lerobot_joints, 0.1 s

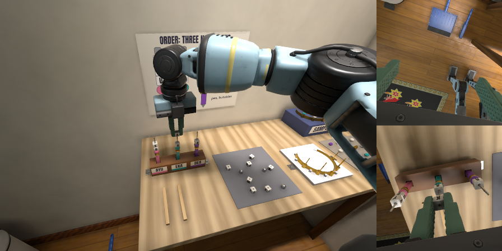R joints 140 20 -102 76 107 -89 57, 589 -108 168, -1 0 -100, -5 -100 0, 14. L joints -1 125 42 98 119 -89 30, 489 381 245, 0 0 -100, 0 -100 0, 110. Torso joints 329. Base. Head -18 36. Camera 222 -27 465, 77 -25 -59, -31 -95 0
{"right_j1.pos": 139.9, "right_j2.pos": 20.1, "right_j3.pos": -101.6, "right_j4.pos": 75.9, "right_j5.pos": 107.4, "right_j6.pos": -89.2, "right_j7.pos": 56.8, "right_grip.pos": 13, "left_j1.pos": -0.9, "left_j2.pos": 125.1, "left_j3.pos": 42.4, "left_j4.pos": 98.3, "left_j5.pos": 118.9, "left_j6.pos": -89.2, "left_j7.pos": 30.1, "left_grip.pos": 100, "t1.pos": 328.9, "forward.pos": 0.0, "left.pos": 0.0, "turn_left.pos": 0.0, "pan.pos": -18.0, "tilt.pos": 36.1}

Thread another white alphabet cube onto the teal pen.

{"right_j1.pos": 139.7, "right_j2.pos": 20.1, "right_j3.pos": -101.7, "right_j4.pos": 76.0, "right_j5.pos": 107.3, "right_j6.pos": -89.1, "right_j7.pos": 56.9, "right_grip.pos": 0, "left_j1.pos": -0.9, "left_j2.pos": 125.1, "left_j3.pos": 42.4, "left_j4.pos": 98.3, "left_j5.pos": 118.9, "left_j6.pos": -89.2, "left_j7.pos": 30.1, "left_grip.pos": 100, "t1.pos": 328.9, "forward.pos": 0.0, "left.pos": 0.0, "turn_left.pos": 0.0, "pan.pos": -18.0, "tilt.pos": 36.1}
